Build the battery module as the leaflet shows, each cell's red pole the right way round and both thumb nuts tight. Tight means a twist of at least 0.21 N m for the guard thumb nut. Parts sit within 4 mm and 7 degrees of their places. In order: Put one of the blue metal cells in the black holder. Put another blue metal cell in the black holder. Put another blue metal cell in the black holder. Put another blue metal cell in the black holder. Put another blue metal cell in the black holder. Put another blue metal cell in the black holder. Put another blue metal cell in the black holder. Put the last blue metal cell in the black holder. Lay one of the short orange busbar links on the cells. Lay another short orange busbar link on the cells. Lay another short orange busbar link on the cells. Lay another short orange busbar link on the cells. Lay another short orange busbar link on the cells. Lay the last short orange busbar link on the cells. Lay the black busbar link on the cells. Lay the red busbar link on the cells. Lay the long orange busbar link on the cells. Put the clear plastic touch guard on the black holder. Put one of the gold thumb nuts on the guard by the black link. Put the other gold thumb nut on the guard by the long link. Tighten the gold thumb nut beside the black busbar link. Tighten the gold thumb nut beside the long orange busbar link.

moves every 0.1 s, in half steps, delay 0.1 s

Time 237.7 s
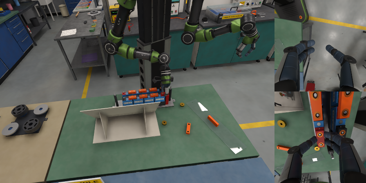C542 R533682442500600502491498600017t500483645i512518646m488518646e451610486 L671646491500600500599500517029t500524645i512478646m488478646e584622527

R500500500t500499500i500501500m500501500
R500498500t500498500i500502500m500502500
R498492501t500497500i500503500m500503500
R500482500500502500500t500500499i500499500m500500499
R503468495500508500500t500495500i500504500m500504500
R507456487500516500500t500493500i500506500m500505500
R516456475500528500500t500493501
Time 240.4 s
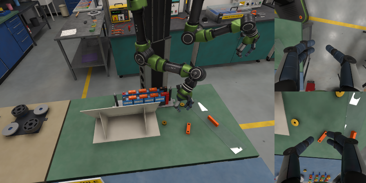C542 R556680403507599492595495530034t500474645i512525646m488525646e502622466 L671646491500600500599500517029t500524645i512478646m488478646e584622527

R526528452496552488500
R527532453500552490500
R525536455504554492500
R522540460505554493500
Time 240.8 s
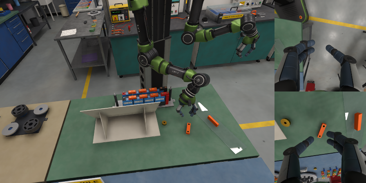C542 R561685395511599487599489504034t500474645i512525646m488525646e509621459 L671646491500600500599500517029t500524645i512478646m488478646e584622527

R518544465509552495500
R513548475512544503500
R511548481519536511500
R507546489521524514500
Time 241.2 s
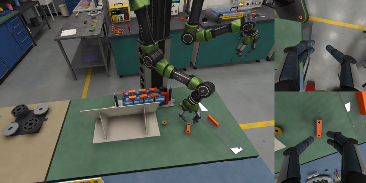C542 R564692390509599489597489477034t500474645i512525646m488525646e517618450 L672646491500600500599500517029t500524645i512478646m488478646e584622527

R503540495520514515500
R500530500514506512500
R498520501
hold
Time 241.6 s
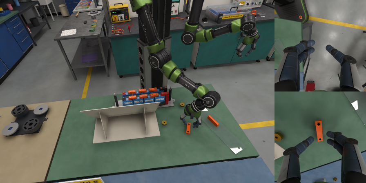C542 R565698389501600499595499469034t500474645i512525646m488525646e524613442 L672646491500600500599500517029t500524645i512478646m488478646e584622527

hold
hold
hold
hold
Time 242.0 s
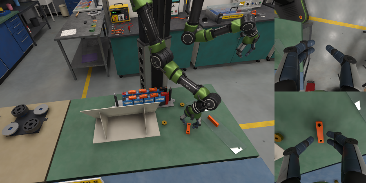C542 R565699389500600499595500469034t500474645i512525646m488525646e524613442 L671646491500600500599500517029t500524645i512478646m488478646e584622527

R498510501502500499500
R498522501t500504500i500496500m500497500
R497538502m500496500
R497546502t500504500i500496500
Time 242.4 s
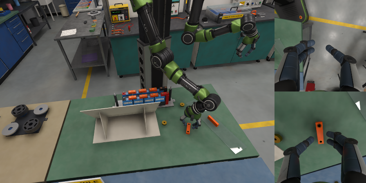C542 R565702389500600500595500469029t500477645i512522646m488523646e525612440 L672646491500600500599500517029t500524645i512478646m488478646e584622527

R497544502t500504500i500496500m500496500
R497532502t500504500i500496500m500496500
R498518501t500504500i500496500m500496500
Rt500504500i500496500m500496500
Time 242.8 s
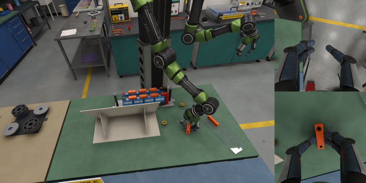C542 R564708389500600500595500469020t500481645i512518646m488519646e528610438 L672646491500600500599500517029t500524645i512478646m488478646e584622527

Rt500504500i500496500m500496500
R498500501t500499500i500501500m500496500
Rt500503499i500498499m500498499
Rt500509496i500493497m500494497
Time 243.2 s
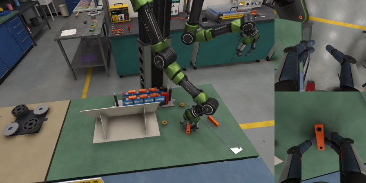C542 R564708389500600500595500469018t500482645i512517647m488516647e528610438 L671646491500600500599500517029t500524645i512478646m488478646e584622527

Rt500516494i500488496m500491496
Rt500516493i500488496m500489496
R498494501500498500500t500514494
R498486501
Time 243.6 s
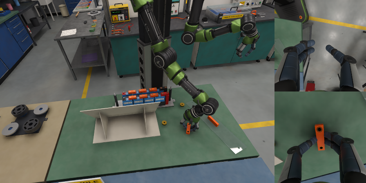C542 R564708389500600500595500469015t500485644i512516646m488516646e528610438 L672646491500600500599500517029t500524645i512478646m488478646e584622527

R497470502499492498500
R494448505496484498500
R488428507491474495500
R483412511485466491500
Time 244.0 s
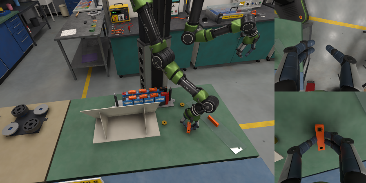C542 R564702389501600498597498475015t500485644i512516646m488516646e523614443 L672646491500600500599500517029t500524645i512478646m488478646e584622527

R478404514480460488500
R477400516477458487500
R475398517476456489500
R477394516478454492500
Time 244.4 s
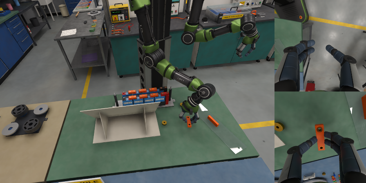C542 R561687391509599489599490497015t500485644i512516646m488516646e512620455 L671646491500600500599500517029t500524645i512478646m488478646e584622527

R475392517482452496500
R475388514483450501500
R474386515485448504500
R475384514487448505500
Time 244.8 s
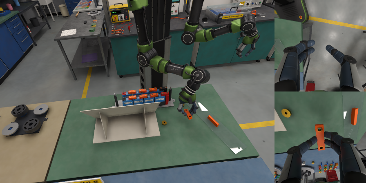C542 R558671393514597483597490523015t500485644i512516646m488516646e503622464 L671646491500600500599500517029t500524645i512478646m488478646e584622527

R474384515489448509500
R475386514493450511500
R475386514495450514500
R475388514498450514500
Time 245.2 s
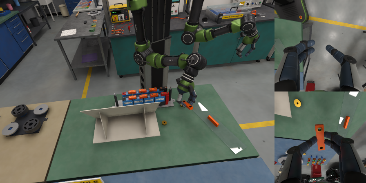C542 R555653395515597482587496548015t500485644i512516646m488516646e499622467 L671646491500600500599500517029t500524645i512478646m488478646e584622527

R475390514497450512500
R477392513496452511500
R479404512493458508500
R483422511494466505500
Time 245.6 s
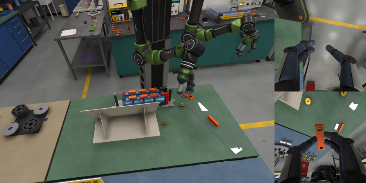C542 R551637397513598484572502569015t500485644i512516646m488516646e499623468 L672646491500600500599500517029t500524645i512478646m488478646e584622527

R486448508494478502500
R491470505
R495486504498494501500
hold
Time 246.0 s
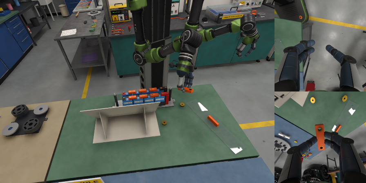C542 R550631398513598483565504576015t500485644i512516646m488516646e498623468 L671646491500600500599500517029t500524645i512478646m488478646e584622527

R498498501t500513495i500487495
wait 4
R497498502
hold
hold
hold
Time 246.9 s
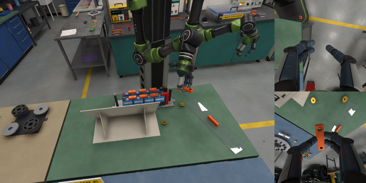C542 R550631398513598483565504576015t500485644i512516646m488516646e499623468 L671646491500600500599500517029t500524645i512478646m488478646e584622527

B499500494
B497500483
B494500470
B491500459
B489500449
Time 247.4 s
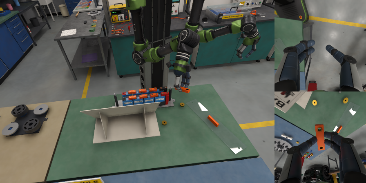C542 R543631398512598483569504572015t500485644i512516646m488516646e494623473 L669646484500600500599500511029t500524645i512478646m488478646e584622525

B487500439
B485500431
B484500424
B484500420
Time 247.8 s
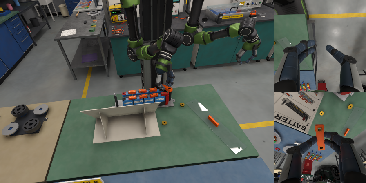C542 R519631404509598481581504559015t500485644i512516646m488516646e484623487 L659646466500600500600500493029t500524645i512478646m488478646e583622521

B483500418
B483500418
B483500419
B484501422
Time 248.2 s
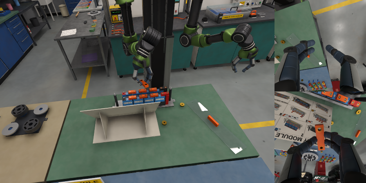C542 R491631417504598479592504538015t500485644i512516646m488516646e476623505 L642646444500600500595500470029t500524645i512478646m488478646e580622516

B485501428
B487500436
B489499445
B491500455
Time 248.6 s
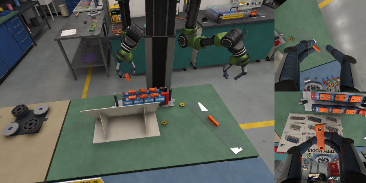C542 R470630433500598479598504519015t500485644i512516646m488516646e473623521 L623646430500600500588500452029t500524645i512478646m488478646e577622512

B493500466
B495500478
hold
hold
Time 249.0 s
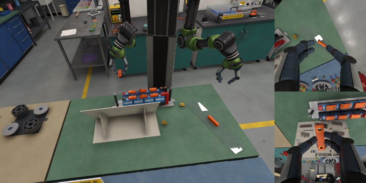C542 R462631441498598479599504511015t500485644i512516646m488516646e473623527 L614646425500600500583500444029t500524645i512478646m488478646e576622511

hold
hold
hold
hold
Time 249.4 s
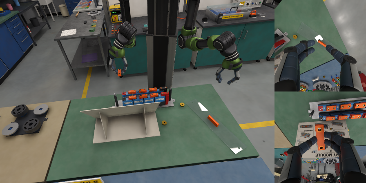C542 R462631441498598479599504511015t500485644i512516646m488516646e473623527 L614646425500600500583500444029t500524645i512478646m488478646e576622511

Rt500512496m500488496
hold
hold
hold
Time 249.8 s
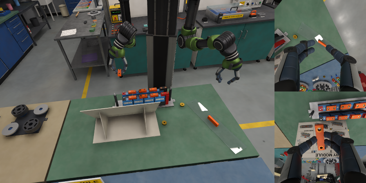C542 R462630441498598479599504511015t500484645i512516646m488516646e473623527 L614646425500600500583500444029t500524645i512478646m488478646e576622511

R500516503503500500500
R500536503504500499500
R499570506512500499500
R498602507516502498500
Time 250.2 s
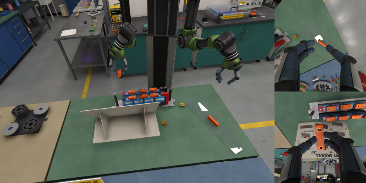C542 R462633441498598480599504511015t500484645i512516646m488516646e473623528 L614646425500600500583500444029t500524645i512478646m488478646e576622511

R498628507519502498500
R498644507522502498500
R498648507522502498500
R498646507520502497500
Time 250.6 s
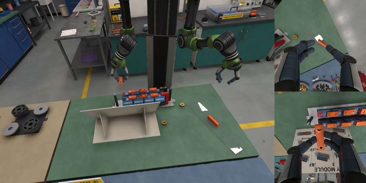C542 R462652442499600491599502510015t500484645i512516646m488516646e473623531 L614646425500600500583500444029t500524645i512478646m488478646e576622511

R498628507516502498500
R498604507
R499570506506500501500
R499542506503500500500
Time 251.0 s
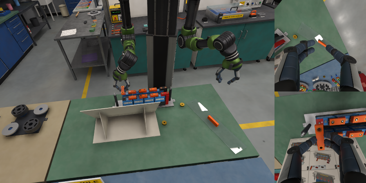C542 R462672442500600499600500509015t500484645i512516646m488516646e473623530 L614646425500600500583500444029t500524645i512478646m488478646e576622511

hold
hold
hold
R500500500
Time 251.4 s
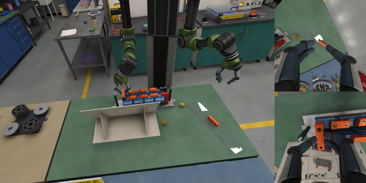C542 R462676443500600500600500509015t500484645i512516646m488516646e473623530 L614646425500600500583500444029t500524645i512478646m488478646e576622511

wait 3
R500502503499500498500
R500506503499498496500
R500510503
R500512503
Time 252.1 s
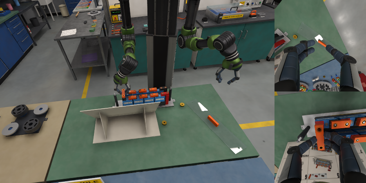C542 R462676443501600500600499510015t500484645i512516646m488516646e473623531 L614646425500600500583500444029t500524645i512478646m488478646e576622511

R501512502500500497500
R500512503
R500512500
R498512501
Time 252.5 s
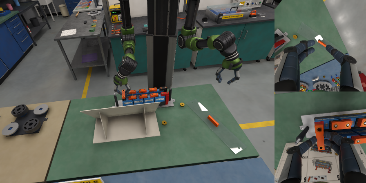C542 R462678443503600500599497510015t500484645i512516646m488516646e473623530 L614646425500600500583500444029t500524645i512478646m488478646e576622511

R498512501
R500512503
R500512503
R500512503
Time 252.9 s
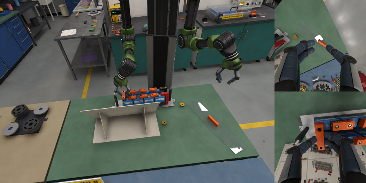C542 R462680442503600500599497510015t500484645i512516646m488516646e473623530 L614646425500600500583500444029t500524645i512478646m488478646e576622511

hold
hold
hold
Rt500510496i500491497m500492497 L498506497500494500500
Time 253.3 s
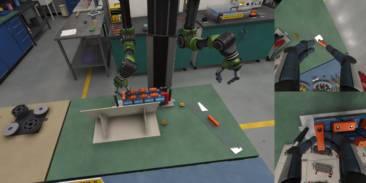C542 R462682443503600500599497510015t500484645i512516646m488516646e473623530 L614646425500600500583500444029t500524645i512478646m488478646e576622511

Rt500503499i500497499m500497499 L495516491500488500500t500499500
R501498502t500499500i500501500m500501500 L491534479500476500500
R501496502t500498500i500502500m500502500 L488550469500466500500
R500488503t500497500i500503500m500503500 L485564461500456500500
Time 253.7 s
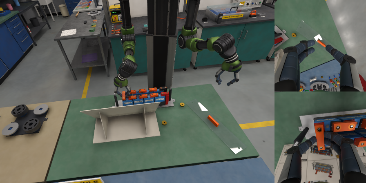C542 R462682443503600500599497510018t500482645i512517646m488517646e473623530 L613650422500600500588501453028t500523645i512478646m488478646e577622509

R497478502t500496500i500504500m500504500 L484572457500452500500
R486458511i500503500m500503500 L483574455499448498500
R470440523t500497500 L483576455499448498500
R444428542498502501500i500502500m500502500 L481576454499448498500
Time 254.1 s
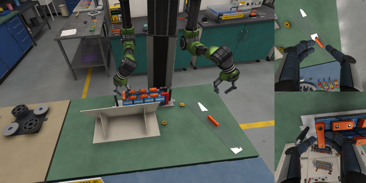C542 R460677443503600500599497510026t500478645i512521646m488521646e473623532 L611661415500600500597500477028t500523645i512478646m488478646e579623503

R419424559 L483576455500448500500
R400428573500504503500t500499500 L481576456500448500500
R389434582 L484576457500446500500
R384438586501504502500 L482578458499446498500
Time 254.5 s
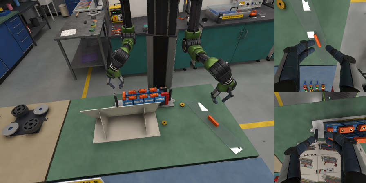C542 R447666453502600499600498509028t500477645i512522646m488522646e473622539 L608673408500600500600500505028t500523645i512478646m488478646e580622493

R381442585501504502500 L485580458499448498500
R380444587 L486582463499450498500
R378446588500504503500 L488582469500456500500
R377448589501504504500 L491576479500464500500
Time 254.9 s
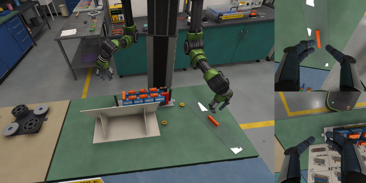C542 R429657466502600500600498507028t500477645i512522646m488522646e478622544 L606686402500600500595500531028t500523645i512478646m488478646e581620482

R378448588501504504500 L493566488500476500500
R380450587501504504500 L496548495500486500500
R386454582 L499530498
R406462568 L500516500
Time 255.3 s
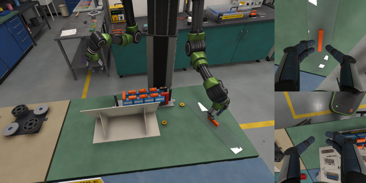C542 R411649478501600499600499505028t500477645i512522646m488522646e481622541 L605695400500600501591500541028t500523645i512478646m488478646e581619476

R428472551500502503500
R456482532
hold
hold
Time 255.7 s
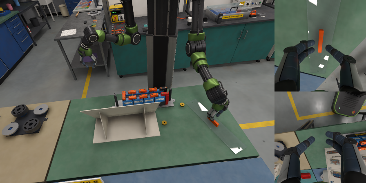C542 R402646485501600499600500504028t500477645i512522646m488522646e480622538 L605696400500600500591500541028t500523645i512478646m488478646e581619476

hold
R500498503
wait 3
L500498503
L498498504
hold
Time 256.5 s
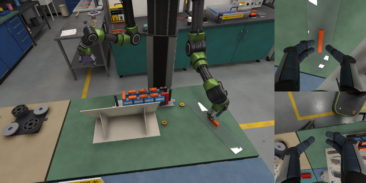C542 R401646485500600499600500504028t500477645i512522646m488522646e480622538 L605696400500600500591500541028t500523645i512478646m488478646e581619476

hold
hold
L501506502498498501500
L503516500
L503530500
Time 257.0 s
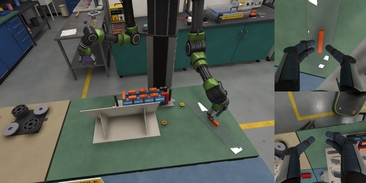C542 R401646485500600499600500504028t500477645i512522646m488522646e480622538 L605696400500600500591500542028t500523645i512478646m488478646e581619476

L503540500498498501500t500496500i500503500m500503500
L503544500t500495500i500504500m500504500
L502542503t500495500i500504500m500504500
L501532502t500495500i500504500m500504500
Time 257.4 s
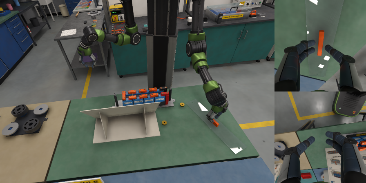C542 R401646485500600499600500504028t500477645i512522646m488522646e480622538 L605702400499600500590501543022t500519645i512480646m488480646e582618474

L501520502t500495500i500504500m500504500
L501510502t500495500i500504500m500504500
Lt500495500i500504500m500504500
Lt500501500i500504500m500504500
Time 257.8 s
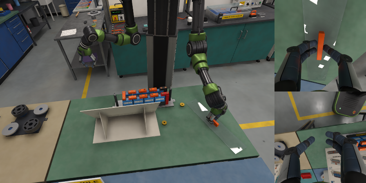C542 R401646485500600499600500504028t500477645i512522646m488522646e480622538 L606705400499600499590501543012t500514646i512485646m488484646e582618473

Lt500499500i500499500m500499500
Lt500488495i500508497m500508497
Lt500477488i500516493m500516493
L500498503t500471482i500523489m500522489
L500490503t500473484
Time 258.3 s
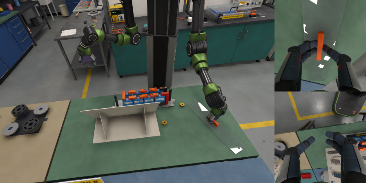C542 R401646485500600499600500504028t500477645i512522646m488522646e480622538 L606706400499600499590501543008t500511644i512486646m488486646e582618473

L497476505500504500500m500522490
L493450513499512498500
L486422524499522498500
L473400544499534498500
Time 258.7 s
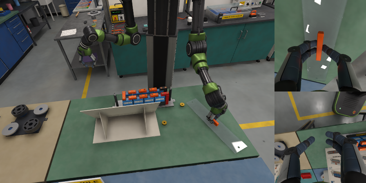C542 R402646485500600499600500504028t500477645i512522646m488522646e480622538 L605702401500600499592501540008t500511644i512486646m488486646e581619478

L460386562500542500500
L446386578500550500500
L435388586502552499500
R500500503 L425396589502554499500
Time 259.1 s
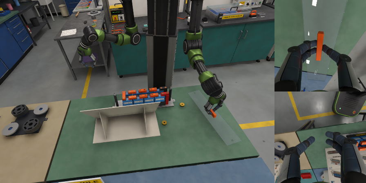C542 R402646485500600499600500504028t500477645i512522646m488522646e480622538 L599686409500600499598500519008t500511644i512486646m488486646e579622495

L418402590500554500500
L411408590500554500500
L404412588501554502500
L399416585501554502500
